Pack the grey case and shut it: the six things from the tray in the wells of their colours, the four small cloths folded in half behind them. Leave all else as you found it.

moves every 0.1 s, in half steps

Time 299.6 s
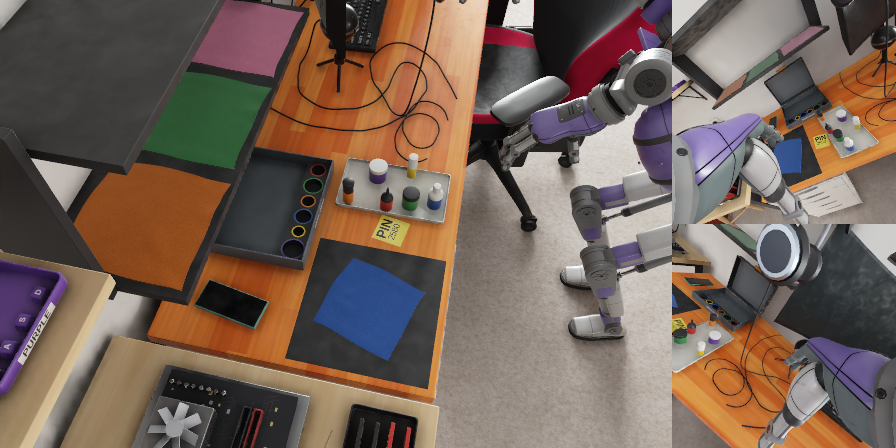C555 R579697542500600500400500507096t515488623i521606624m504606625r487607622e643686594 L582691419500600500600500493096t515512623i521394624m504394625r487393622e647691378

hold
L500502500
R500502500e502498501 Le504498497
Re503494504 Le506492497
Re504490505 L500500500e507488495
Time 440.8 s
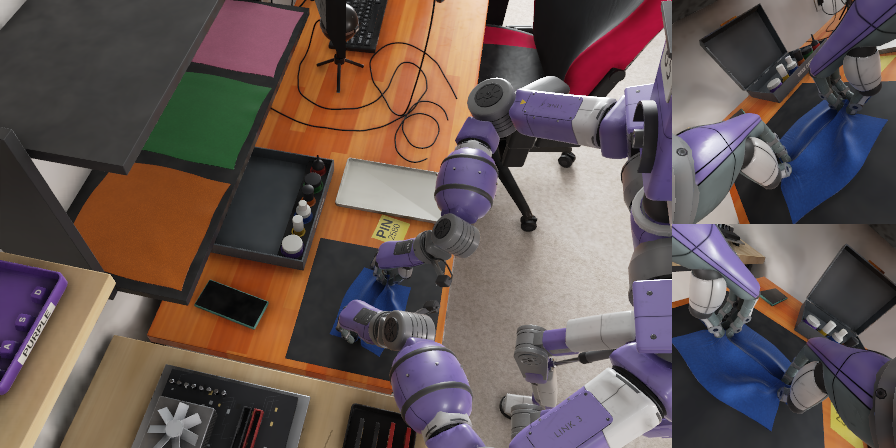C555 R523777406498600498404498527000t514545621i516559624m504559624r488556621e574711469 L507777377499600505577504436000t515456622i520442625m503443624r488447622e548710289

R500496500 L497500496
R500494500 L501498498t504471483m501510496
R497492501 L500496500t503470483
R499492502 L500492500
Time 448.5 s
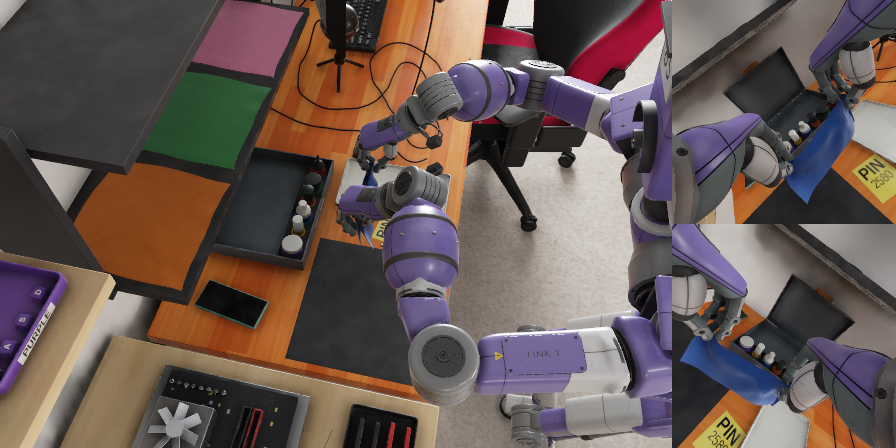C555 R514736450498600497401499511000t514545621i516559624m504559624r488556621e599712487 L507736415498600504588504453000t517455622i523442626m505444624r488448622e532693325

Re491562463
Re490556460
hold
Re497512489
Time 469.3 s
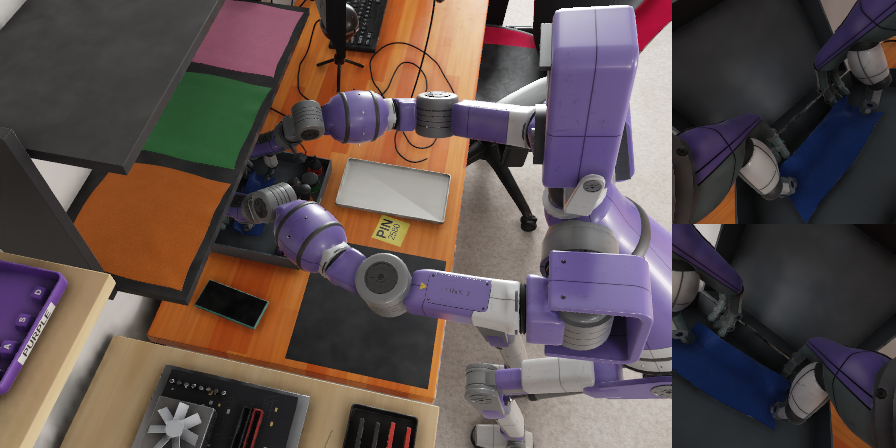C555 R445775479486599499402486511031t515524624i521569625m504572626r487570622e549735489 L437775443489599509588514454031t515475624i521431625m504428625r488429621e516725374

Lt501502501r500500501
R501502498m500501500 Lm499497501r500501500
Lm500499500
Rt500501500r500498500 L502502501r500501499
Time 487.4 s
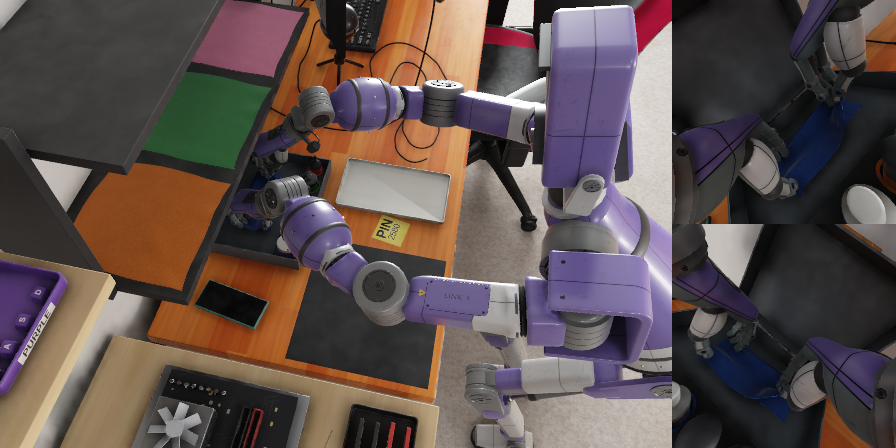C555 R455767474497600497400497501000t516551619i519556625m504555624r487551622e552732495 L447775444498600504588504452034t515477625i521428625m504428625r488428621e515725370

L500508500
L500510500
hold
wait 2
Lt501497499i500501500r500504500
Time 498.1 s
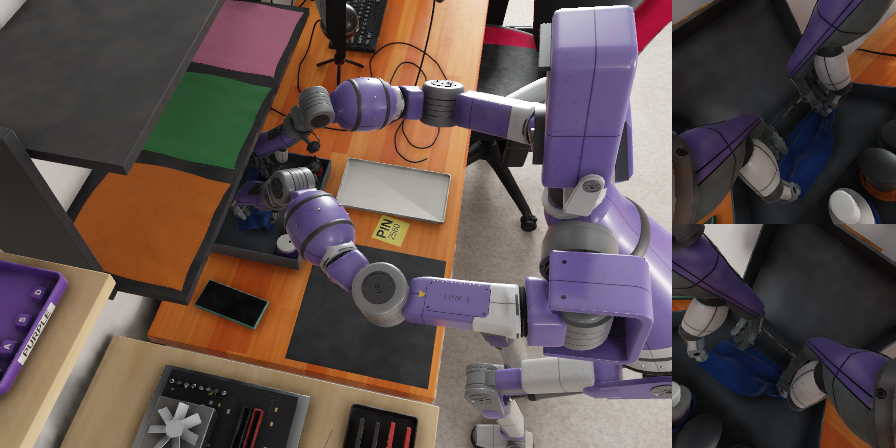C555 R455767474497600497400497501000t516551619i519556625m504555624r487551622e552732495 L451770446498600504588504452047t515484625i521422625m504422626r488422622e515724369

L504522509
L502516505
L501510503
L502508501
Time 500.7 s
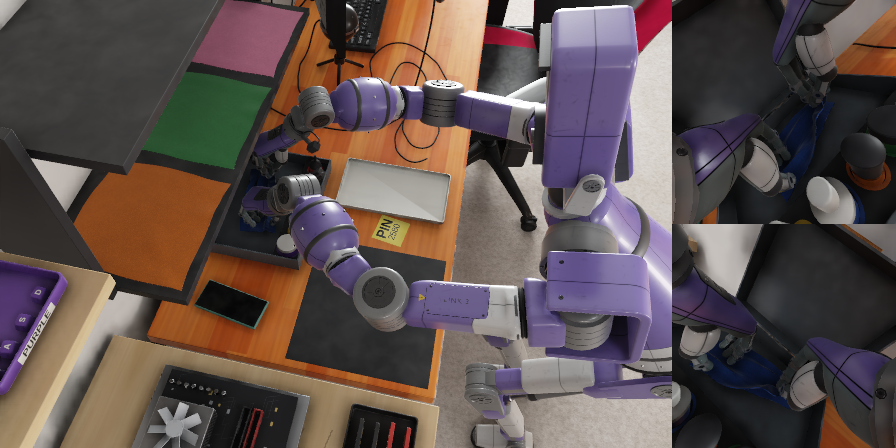C555 R455767474497600497400497501000t516551619i519556625m504555624r487551622e552732495 L453776447497600504588504452019t515470624i521435625m504436625r487435622e515727369

L504502497t501491498i500504499m500502499r500505500
Lt502479494i500510497m500506498r500505500
L503502499t503470487i499515494m500509496r500504500
Lt503477489i499513495m500508497r500503500
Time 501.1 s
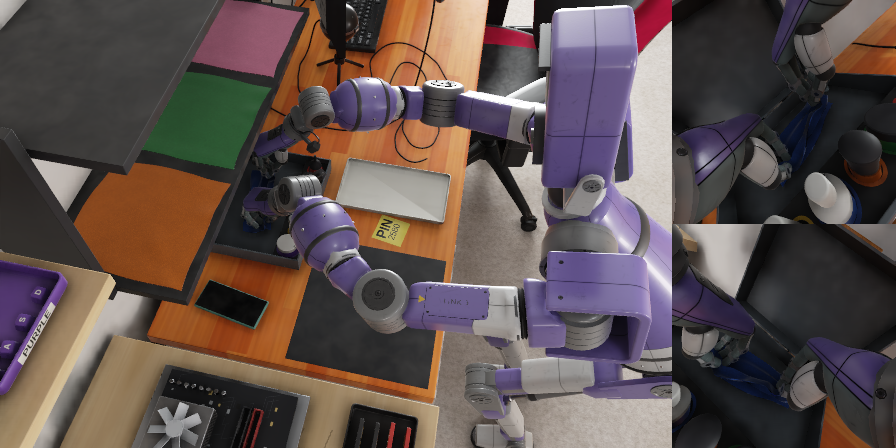C555 R455767474497600497400497501000t516551619i519556625m504555624r487551622e552732495 L454776446498600504588504452000t516455620i521442623m504442623r487440622e515728368

Lt502486494i499510497r500503500
Lt502490496i500508498m500502500
Lt501492497i500507498r500502500
Lt501495499i500506499r500502500
Lt500499500i500504499m500500501
Lt500502501i500502500r500502500
Lt500503501
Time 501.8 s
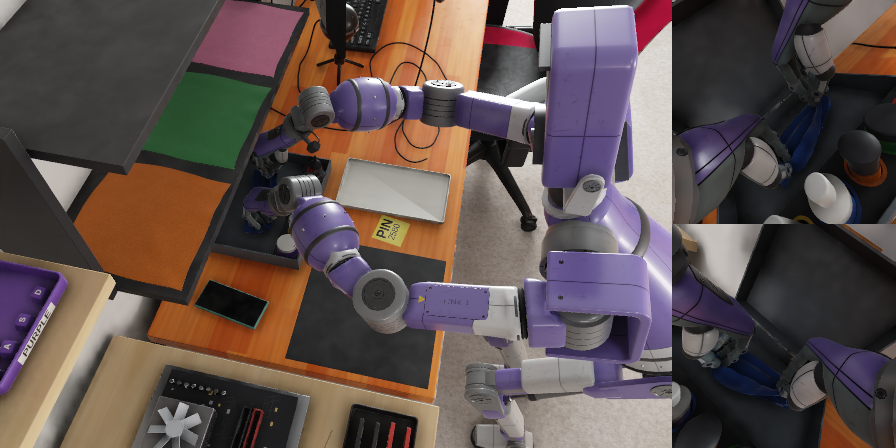C555 R455767474497600497400497501000t516551619i519556625m504555624r487551622e552732495 L454776446498600504588504452000t516456622i521442624m504443624r487445622e515727368

L501502498t501494498i500506498m500502499
Lt502481491i499512495m500506497
Lt504471484i499518492m501509496
Lt504472484r500501500
Lt504472484i499519492
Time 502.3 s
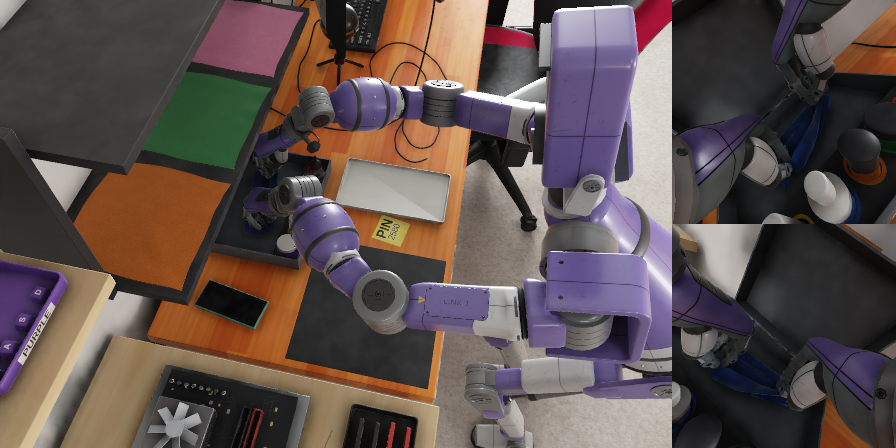C555 R455767474497600497400497501000t516551619i519556625m504555624r487551622e552732495 L454776446497600504588504452000t516455622i521443624m505445623r487445622e515728367

L503500499t504472484m500508497
Lr500501500
Lt506471483i503520491
Li503521491m501508496r500501500
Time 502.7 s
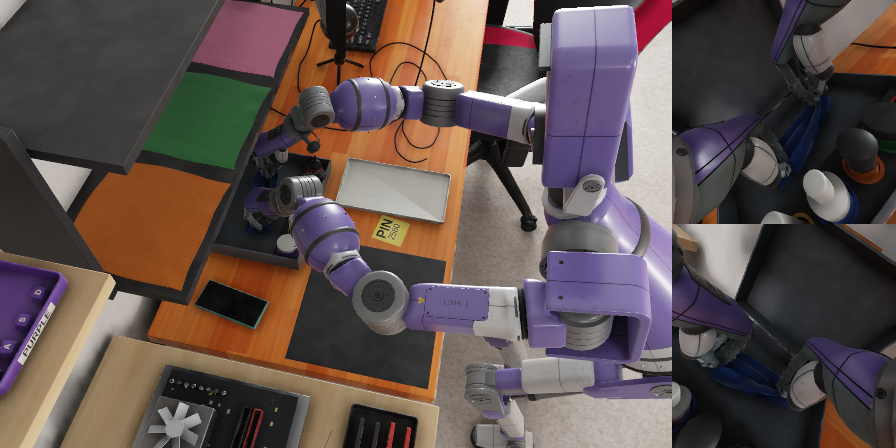C555 R455767474497600497400497501000t516551619i519556625m504555624r487551622e552732495 L454776446497600504588504452000t516455622i520442625m504445624r487447622e515728367

Lr500501500
L500498500t503473484i493518492m500509496r500501500
L497496501m500509496
L497492501r500501500
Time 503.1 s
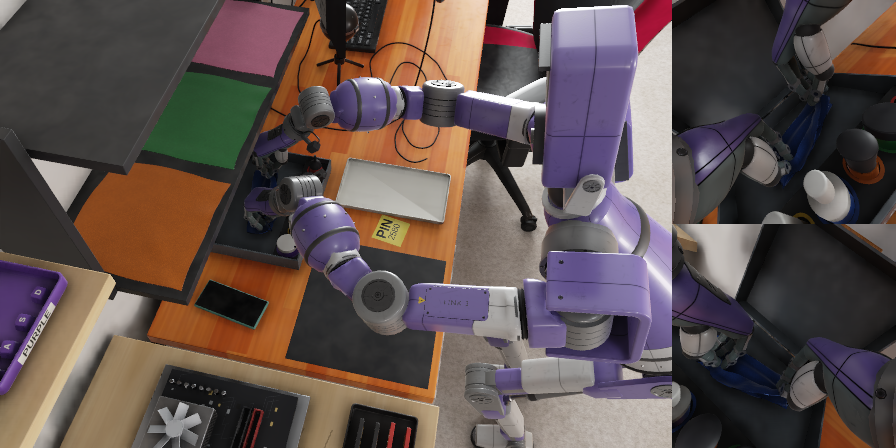C555 R455767474497600497400497501000t516551619i519556625m504555624r487551622e552732495 L454776446498600504588504452000t516453621i524444625m503446624r487448622e515728367

L497490501t504472484i496520491
L497492501
L497492501
L497490501
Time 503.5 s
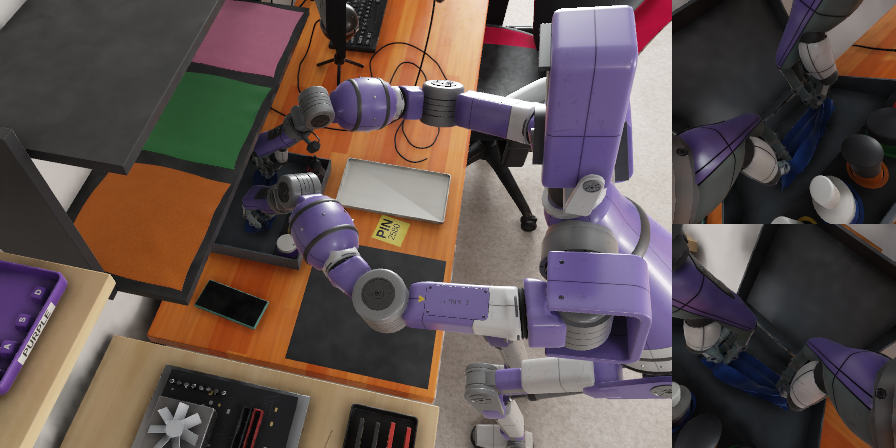C555 R455767474497600497400497501000t516551619i519556625m504555624r487551622e552732495 L453774446498600504588504452000t514452621i521443625m503446624r487448622e515727368

L496486498m502509496
L495484497i499522490
L493484496e496484498
L493484496
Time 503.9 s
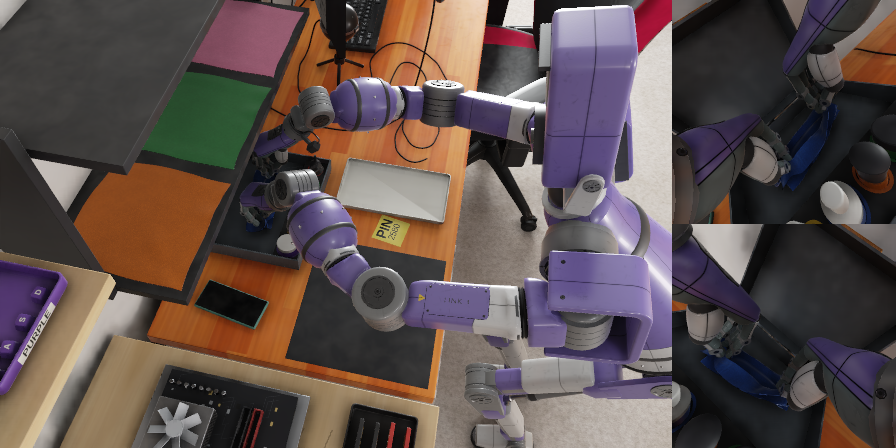C555 R455767474497600497400497501000t516551619i519556625m504555624r487551622e552732495 L452771446498600504588504452000t515452621i523443625m504446624r487448622e514724367

L493484496
L495488497
hold
hold
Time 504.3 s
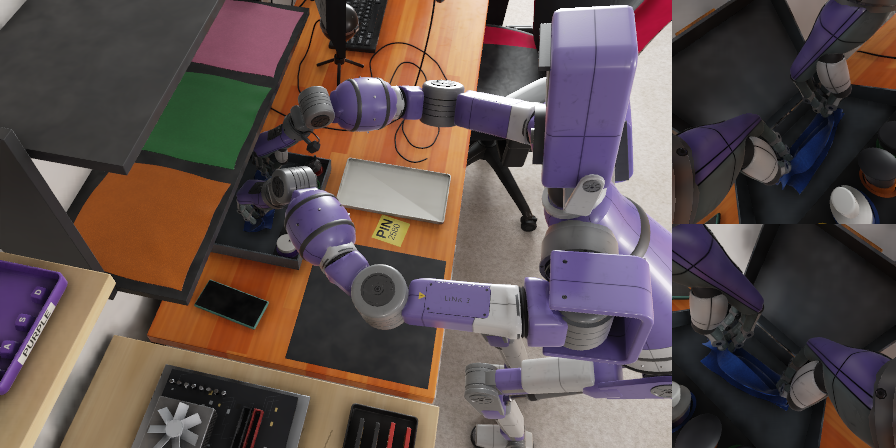C555 R455767474497600497400497501000t516551619i519556625m504555624r487551622e552732495 L451768445498600504588504452000t516452621i523443625m504446624r487448622e514723367

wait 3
R497492501 L496492500500498500500
R495486502 L490482497
R495482502 L489478496500498500500
R496484503499500502500 L489480496500496500500
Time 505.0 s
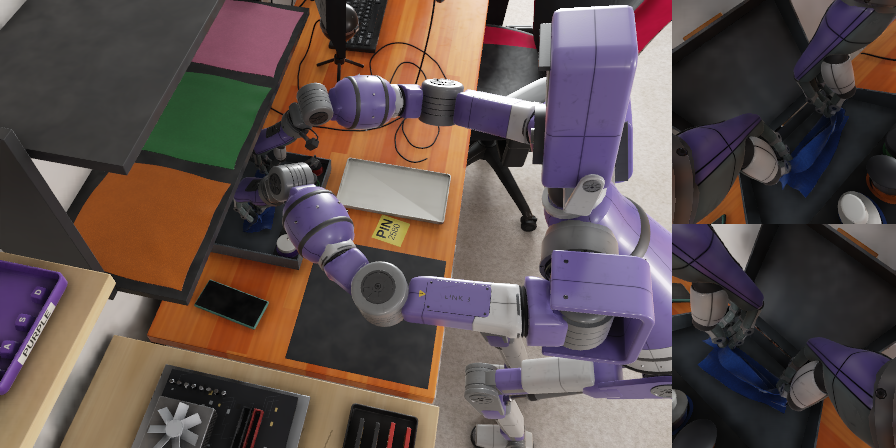C555 R455765474497600497400497501000t516551619i519556625m504555624r487551622e552730494 L450765445498600504588504453000t516452621i523443625m504446624r487448622e514721368

R495484504501500503500 L489480496
R493482505 L488478498500496500500
R492480502 L486478497
R491480504t504522487 L487478500r500501500
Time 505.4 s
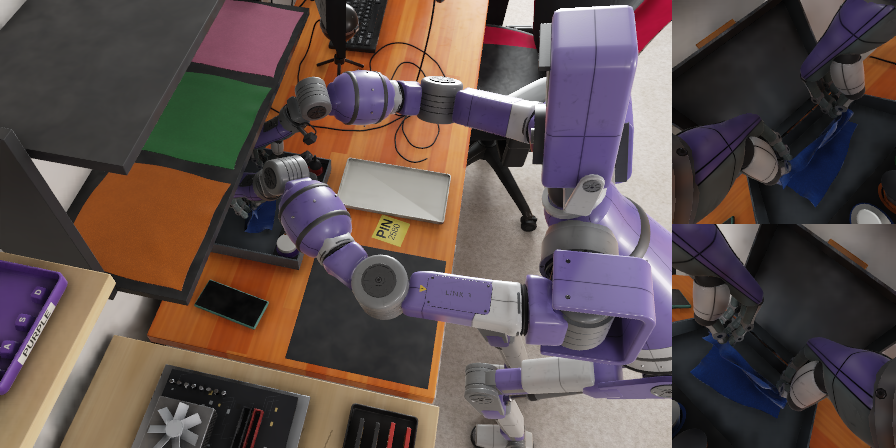C555 R453761474496600497400496501000t516551619i519556625m504555624r487551622e551728494 L447760444498600504589504455000t516452621i523443625m504446624r487448622e514718370

R491478504 L487478500
R491478504 L487476500m500510495
R489476503i500478490 L485476499
R491478504 L487480500
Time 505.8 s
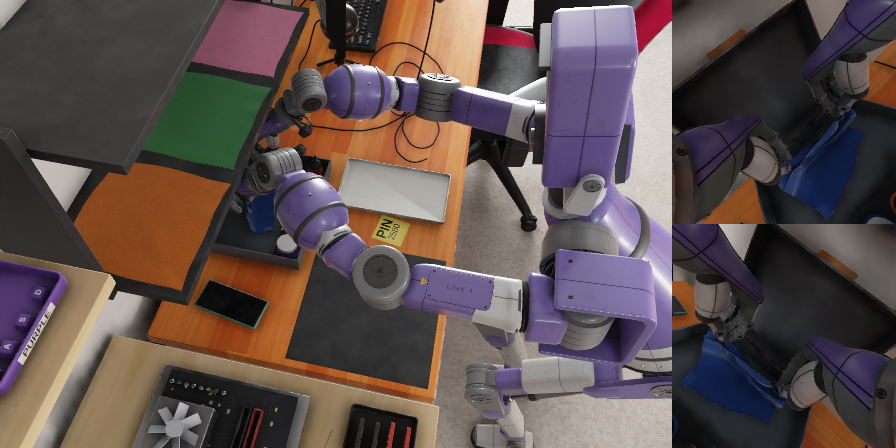C555 R451756475496600497400496501000t516551619i520556625m504555624r487551622e548725492 L444756444498600504589504455000t516452621i523443625m503446624r487449622e514715373

R494488503m501490496 L491486500
Rm501490495r500499500
Rt503522487m501489495
hold
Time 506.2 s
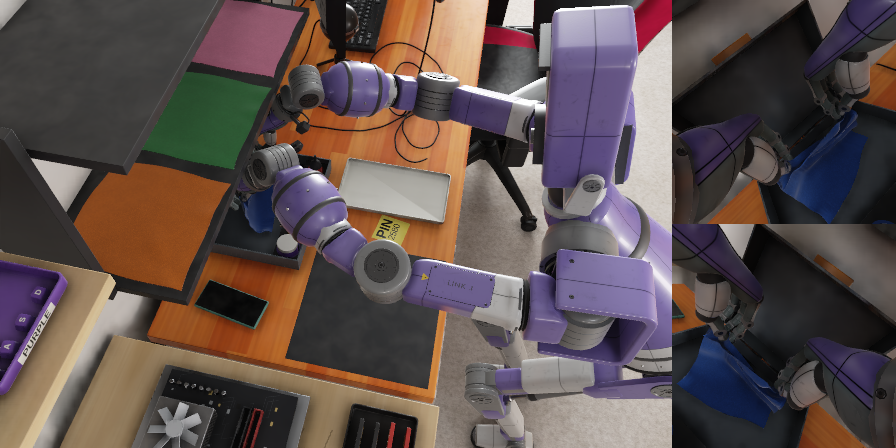C555 R450754475496600497400496501000t516551619i523555625m504555625r487550622e548724491 L443754445498600504589504455000t516452621i523443625m503446624r487449622e515714374

hold
Rt503523486i497478490
hold
hold
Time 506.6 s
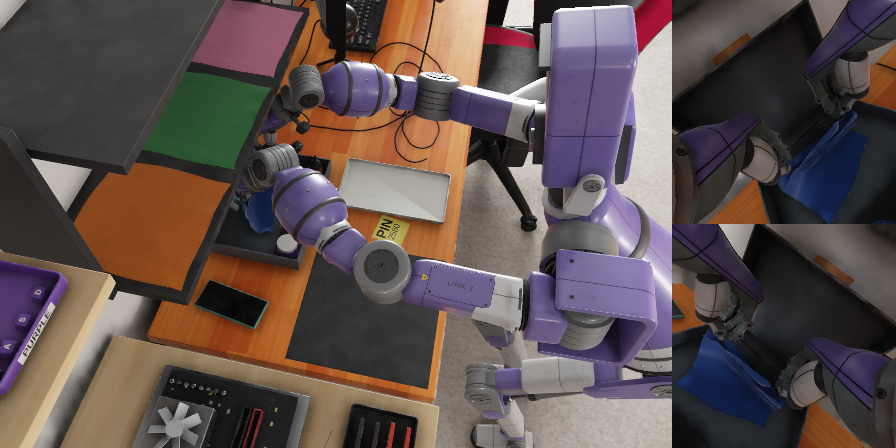C555 R450754475496600497400496501000t516552619i521556626m504555625r487550622e548724492 L443754445498600504589504455000t516452621i523443625m503446624r487449622e515714374

Ri498477489m500488494r500499500
hold
R504494502500500509500 L501494498504498509500
R506482501501500523500t504523486 L505482496511496522500
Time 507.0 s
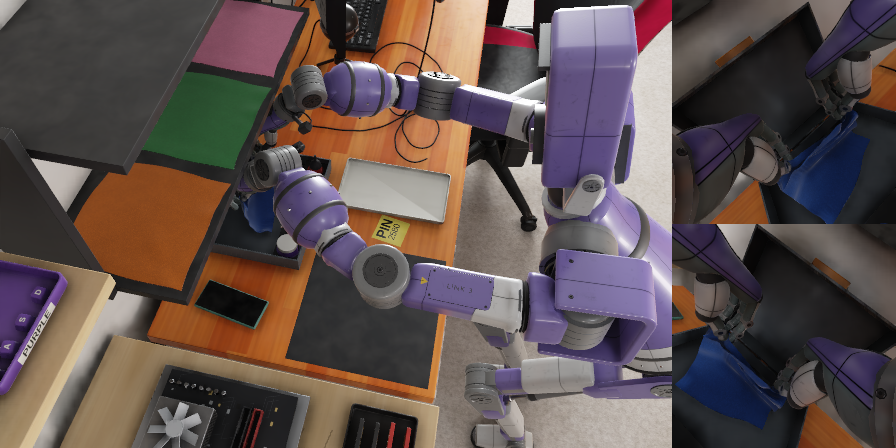C555 R450753476491600497400491501000t516552619i523555626m503554625r487549622e549724493 L443753445493600506590509457000t516452621i523443625m503446624r487449622e514715373

R510476499500500534500 L509476496513494530500
R513476498500500537500 L513474498516494534500e492512439
R514474499500500534500 L513474498515494531500
R513470498500502534500 L514470496513496530500
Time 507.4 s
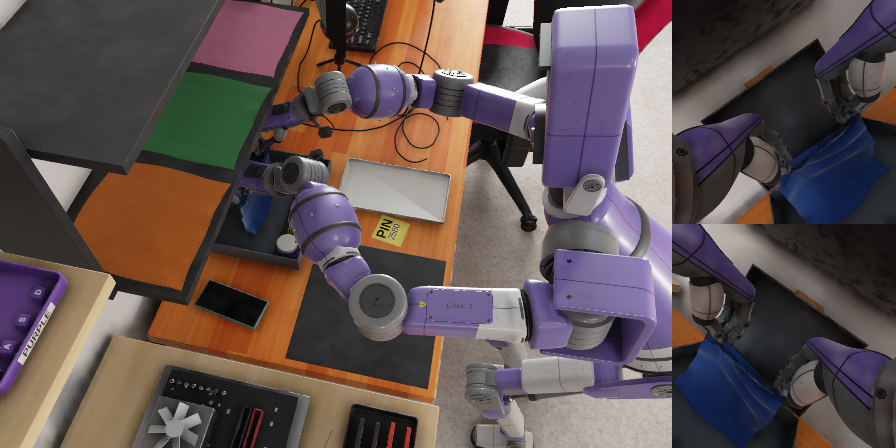C555 R452747475465594498406465502000t516553619i523555626m503554625r487549622e558730501 L445747444469594516586535463000t516452622i523443625m503446624r487449622e512718360

R511468497499504531500 L513470498511496529500
R513468498500502530500 L513468498511496529500
R513470498502502530500i496478489 L511468497512496527500
R512470500502504530500 L511468497512496527500e501512482
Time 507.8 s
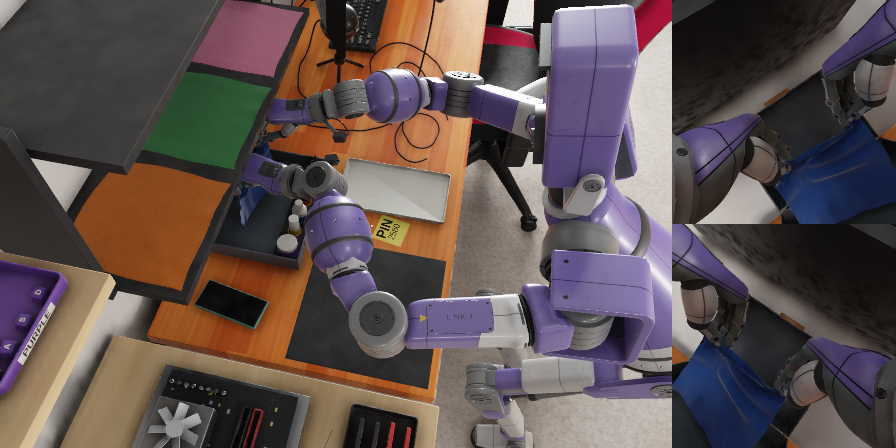C555 R454740475444583499417444503000t516553619i523555626m503554625r487549622e565735505 L446739444449583523577556470000t516452622i523443625m503446624r487449622e513721354

R508476498501502523500 L508478498509496521500
hold
L500498500
hold
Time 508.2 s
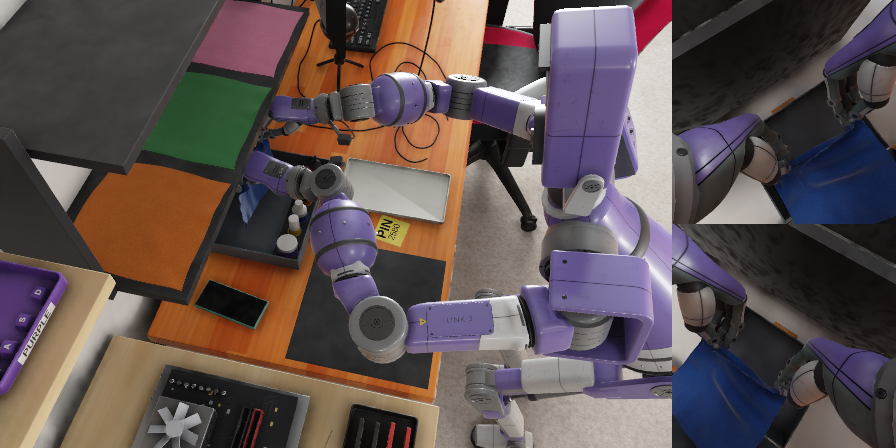C555 R454737474438579500421438504000t516553619i523555626m503554625r487549622e567738506 L447737444444579524574561472000t516452622i523443625m503446624r487449622e513722352

hold
hold
hold
hold
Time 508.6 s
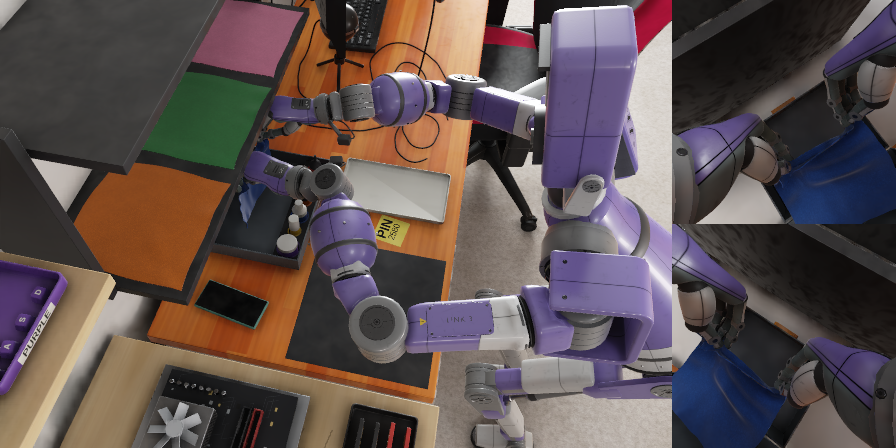C555 R454737474439579500421439504000t516553619i523555626m503554625r487549622e567738506 L447737444444579524574561472000t516452622i523443625m503446624r487449622e513722352

hold
hold
hold
hold
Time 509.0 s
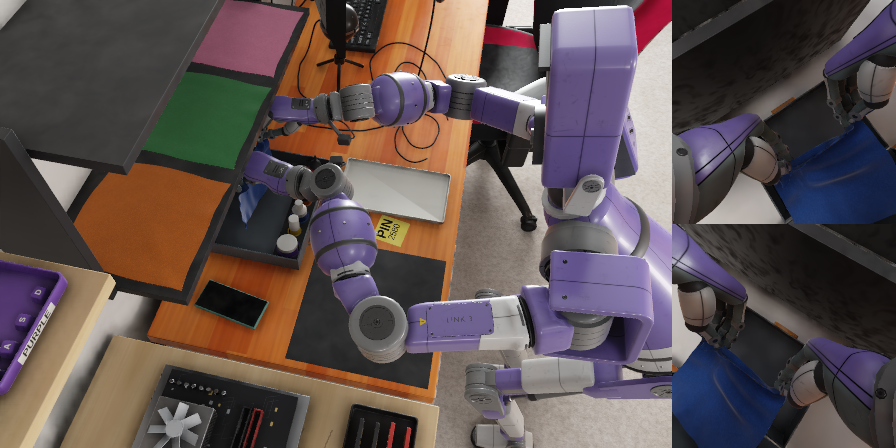C555 R454737474439579500421439504000t516553619i523555626m503554625r487549622e567738506 L447737444444579524574561472000t516452622i523443625m503446624r487449622e513722352

hold
hold
hold
hold
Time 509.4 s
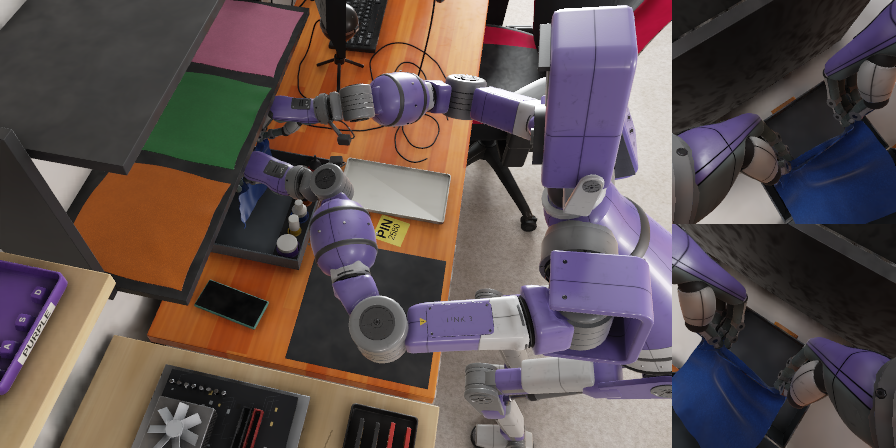C555 R454737474439579500421439504000t516553619i523555626m503554625r487549622e567738506 L447737444444579524574561472000t516452622i523443625m503446624r487449622e513722352

hold
hold
hold
hold
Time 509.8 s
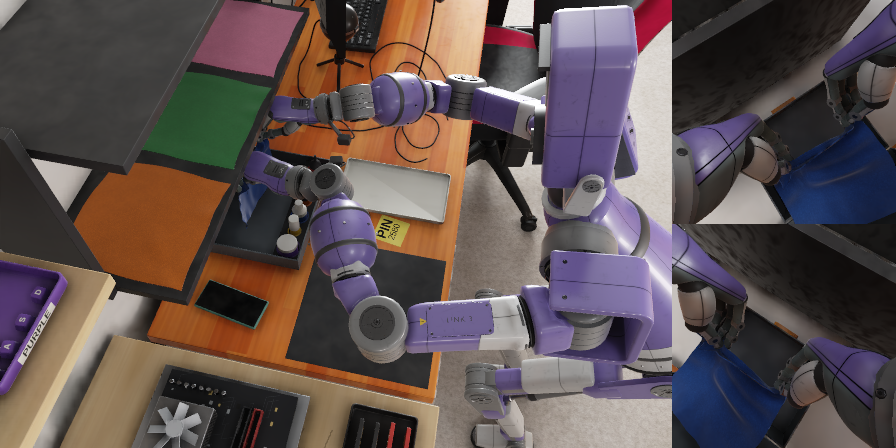C555 R454737474439579500421439504000t516553619i523555626m503554625r487549622e567738506 L447737444444579524574561472000t516452622i523443625m503446624r487449622e513722352

hold
hold
hold
R513504498 L514506496
R523508495499500497500 L529514493498502499500
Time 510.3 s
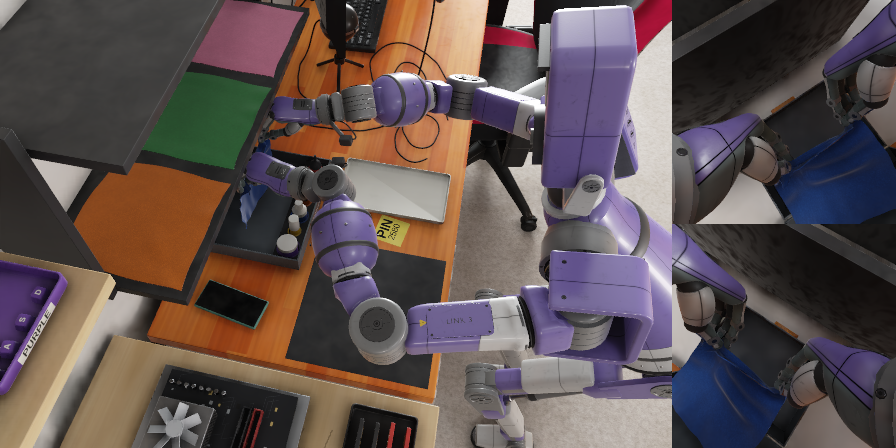C555 R456738474439579500421439504000t516553619i523555626m503554625r487549622e568738506 L449738443444579524574561472000t516452622i523443625m503446624r487449622e513723352

R529510493 L534518491
R528510495499500497500 L533516493499502497500
R525510496500500496500 L533518493498500495500
R523510495 L529516493e501502489
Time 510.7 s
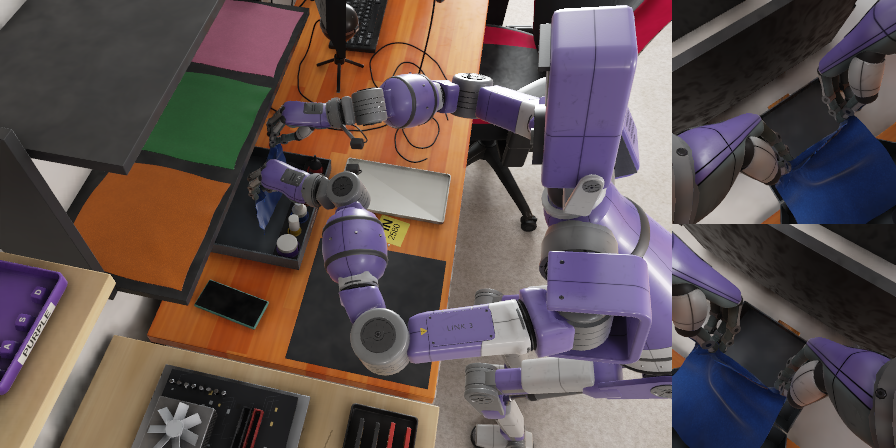C555 R462740473441581500419441504000t516553619i523555626m503554625r487549622e571739509 L456742442446581524575559471000t516452622i523443625m503446624r487449622e514726348

R515510497 L515514497499502497500
R503510499 L500512500
R495512502 L493512501
R493514501 L492512502
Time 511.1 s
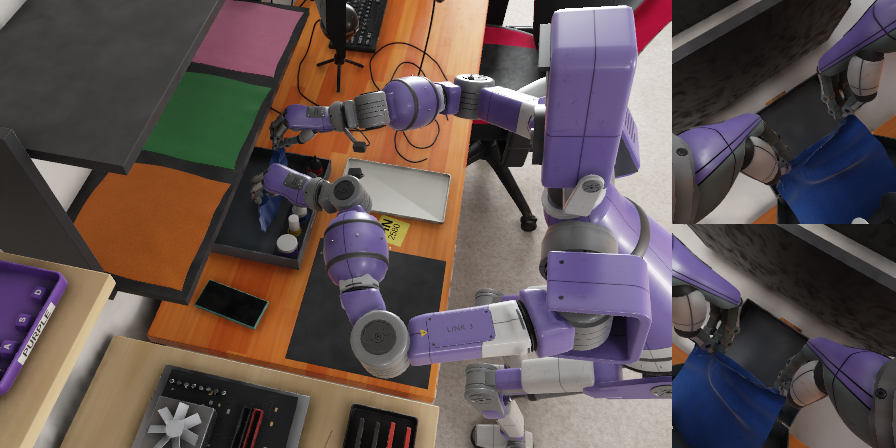C555 R462742473441581500419441504000t516553619i523555626m503554625r487549622e573740509 L457744442447581524575559470000t516452622i523443625m503446624r487449622e514726347

R489512503499500497500 L489512503
R485510503500500496500 L482512504499500497500
R482510504500500496500 L479510505497500496500
R482510504500500496500 L479510505497500496500
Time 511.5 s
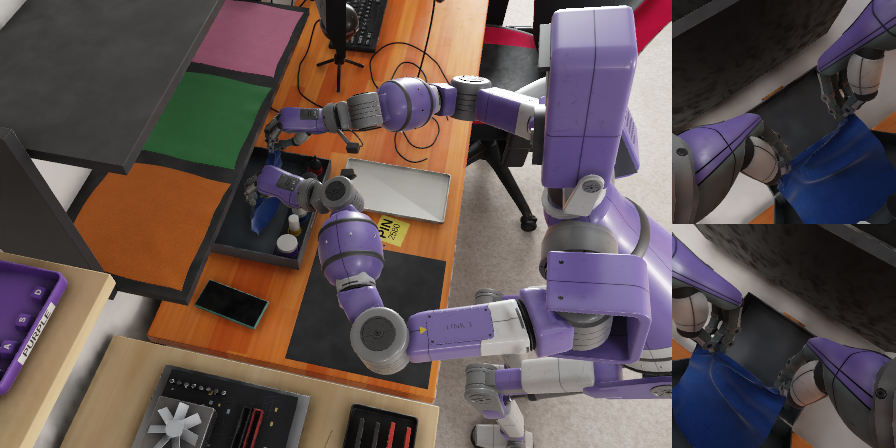C555 R459745473444583499418444504000t516553619i523555626m503554625r487549622e571740508 L453747442448582523577557469000t516452622i523443625m503446624r487449622e514727349

R477512505500500496500 L475512504498500495500
R474516506499500493500 L469516506498500495500
R474518506499500493500 L468518508498500495500
R472518505499500493500 L468518508497500494500
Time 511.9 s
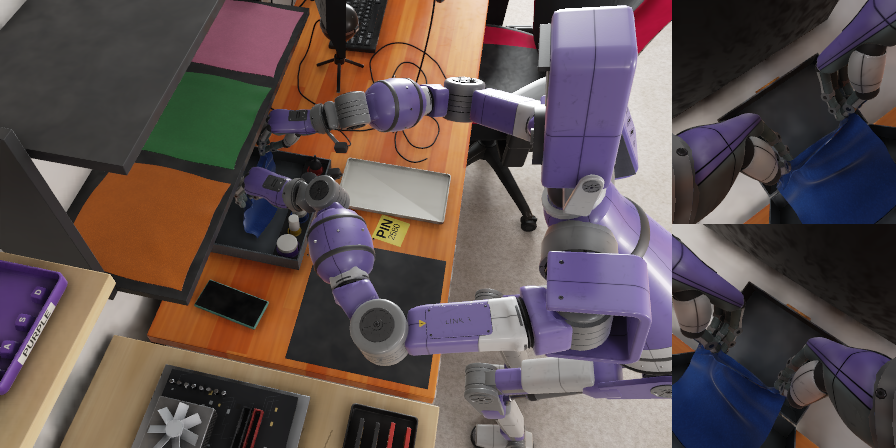C555 R454748474447585499415447504000t516553619i523555626m503554625r487549622e567739505 L447750444452585522579553469000t516452622i523443625m503446624r487449622e514727353

R472520505499500493500 L469518506498500492500
R472518505500500491500 L472520505498500492500e498492524
R471520507500502491500 L472520505498500492500e498488524
R474520506500500491500 L474520506498500492500
